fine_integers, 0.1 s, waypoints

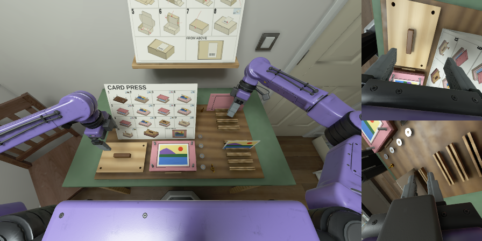R 508 -242 168, -35 28 -89, 83 -36 -43, 24. L 375 299 176, 0 0 -100, 100 0 0, 94. Base. Head 0 57. Camera 120 0 702, 54 0 -84, 0 -100 0
50832,-24189,16845,-22768,-14439,2037,2404,37471,29918,17642,-22235,-22174,9,9400,0,0,0,9,10000

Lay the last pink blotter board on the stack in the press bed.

58542,-29373,18749,-22585,-19334,759,2404,37465,29911,17655,-22255,-22194,55,9400,-9,-2,-3,156,9953
